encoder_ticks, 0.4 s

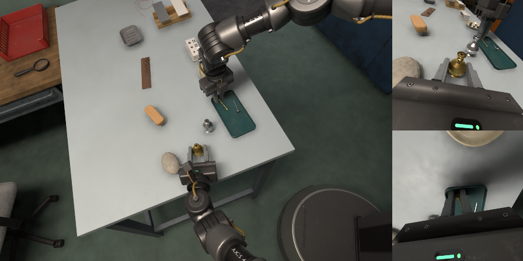R joints 87 17 -126 45 -61 26 -10, 654 -306 867, -4 4 -100, -70 -71 0, 14. L joints 66 4 -120 42 18 27 -94, 680 -84 877, 28 -90 -34, -95 -30 0, 38. Torso joints 794. Camera 522 187 1596, 22 -42 -88, -96 -23 -13
3038,2239,614,2562,1359,2341,1935,14,2804,2088,688,2523,2256,2350,976,38,794

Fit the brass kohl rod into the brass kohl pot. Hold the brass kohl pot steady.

3064,2249,624,2592,1338,2336,1942,10,2806,2091,687,2532,2257,2345,975,33,794
